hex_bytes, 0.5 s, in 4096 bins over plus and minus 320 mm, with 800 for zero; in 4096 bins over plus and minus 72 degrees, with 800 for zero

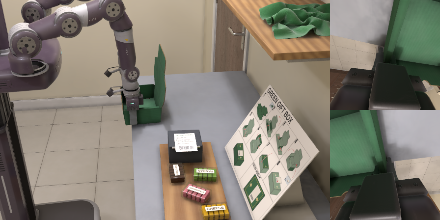R -149 885 1505, 1 100 0, 14 0 -99, 13. L -189 886 1727, -1 100 0, 15 0 -99, 13. Base. Camera 1768, -1 49 87, 100 2 0

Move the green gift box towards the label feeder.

8028067FF800800800E628008067FF800800800E5E89148D8E1
